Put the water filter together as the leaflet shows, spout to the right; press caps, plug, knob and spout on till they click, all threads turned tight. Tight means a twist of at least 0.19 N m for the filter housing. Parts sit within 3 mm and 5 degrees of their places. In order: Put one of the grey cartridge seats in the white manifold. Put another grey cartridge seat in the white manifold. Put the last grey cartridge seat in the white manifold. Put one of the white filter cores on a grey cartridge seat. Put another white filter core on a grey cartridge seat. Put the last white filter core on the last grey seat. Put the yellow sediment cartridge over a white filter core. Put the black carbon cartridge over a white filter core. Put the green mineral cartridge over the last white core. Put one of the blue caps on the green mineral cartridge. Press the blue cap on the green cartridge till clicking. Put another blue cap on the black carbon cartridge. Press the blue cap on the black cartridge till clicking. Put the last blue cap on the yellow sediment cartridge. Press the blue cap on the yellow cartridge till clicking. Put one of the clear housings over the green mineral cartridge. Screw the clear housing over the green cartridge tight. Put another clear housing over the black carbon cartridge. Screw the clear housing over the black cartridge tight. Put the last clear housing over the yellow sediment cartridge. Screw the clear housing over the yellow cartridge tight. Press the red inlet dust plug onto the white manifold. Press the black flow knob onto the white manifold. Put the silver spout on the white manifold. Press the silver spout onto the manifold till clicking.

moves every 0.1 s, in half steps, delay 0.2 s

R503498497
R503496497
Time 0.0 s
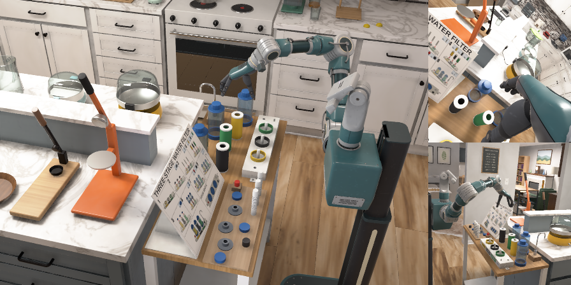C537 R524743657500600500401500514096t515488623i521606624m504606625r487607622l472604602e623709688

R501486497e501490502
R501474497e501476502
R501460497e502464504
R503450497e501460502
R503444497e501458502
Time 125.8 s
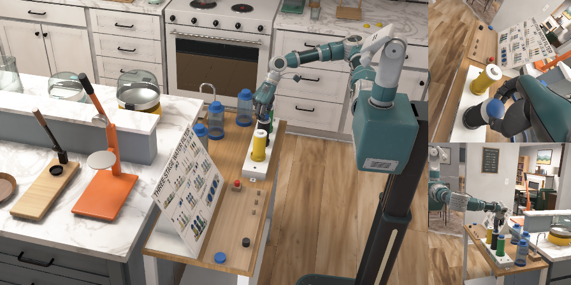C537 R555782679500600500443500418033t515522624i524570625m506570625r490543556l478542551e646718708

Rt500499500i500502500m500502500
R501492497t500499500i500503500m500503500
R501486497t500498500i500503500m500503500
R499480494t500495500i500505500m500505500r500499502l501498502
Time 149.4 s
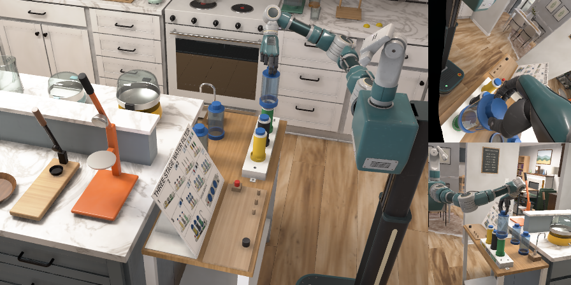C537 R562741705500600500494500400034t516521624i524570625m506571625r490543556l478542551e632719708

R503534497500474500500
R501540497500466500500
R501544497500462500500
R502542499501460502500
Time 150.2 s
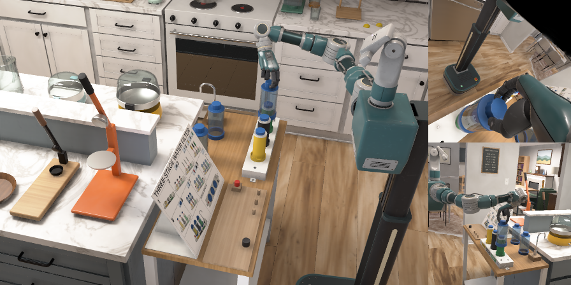C537 R562758705499600500534500406034t516521624i524570625m506570625r490543556l478542551e627721707

R504534498500466500500
R504528498500474500500
R501524497501484502500
R503522497
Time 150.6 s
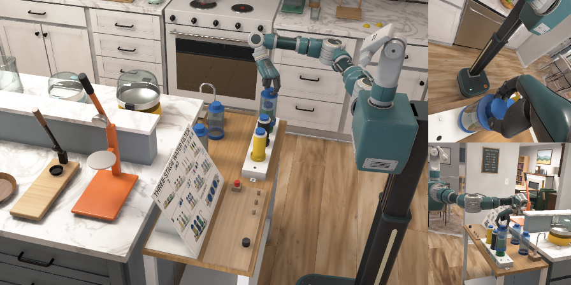C537 R562767705499600499556499417034t516521624i524570625m506570625r490543556l478542551e623721707

R503512497t501522494
Re495486498
Re493484499
Re493486499
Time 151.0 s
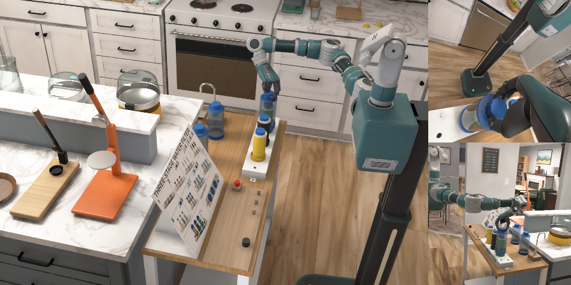C537 R562771705499600499560500420034t516521624i524570625m506570625r490543556l478542551e623722707

Re493488499
Re493488499
Re493488499
R503500497
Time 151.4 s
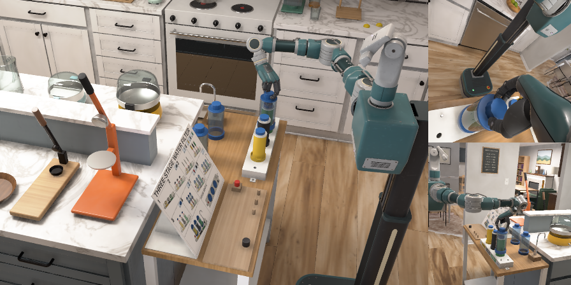C537 R562771705499600499560500420034t516521624i524570625m506571625r490543556l478542551e623721707

R503502497
R503504497
R502504499
R501504497500508500500
R501502497500520500500
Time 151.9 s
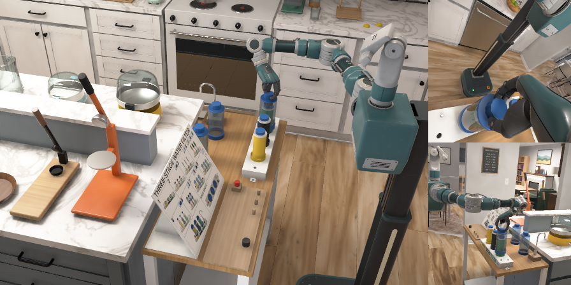C537 R562771705499600499560500420034t516521624i524570625m506571625r490543556l478542551e623722707

R503500497500532500500
R503500497500536500500
R505500496500542500500
R503500497500550500500
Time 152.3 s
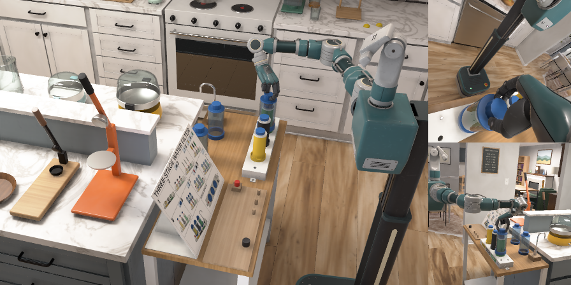C537 R562772705499600499550500413034t516521624i524570625m506571625r490543556l478542551e624722707

R502500495501564502500
R502500495501580502500
R504498494501596502500
R502496495500606500500
